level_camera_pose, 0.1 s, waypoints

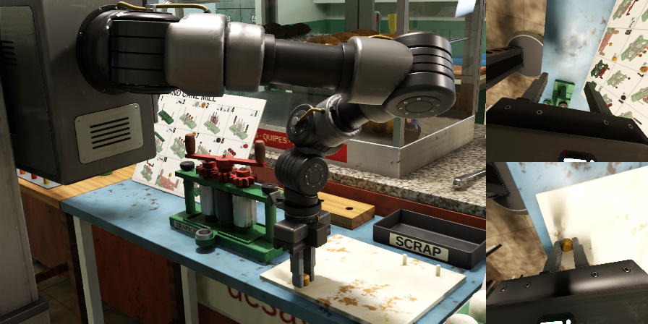R 87 533 974, 0 100 0, 70 0 72, 21. L -266 316 1393, 0 100 0, 70 0 72, 70. Base. Camera 557, -1 30 95, 100 5 0
R522633494500600500570500572021 L433579598500600500570500572070 B500500500

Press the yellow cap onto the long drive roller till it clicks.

R520624496500600500570500572000
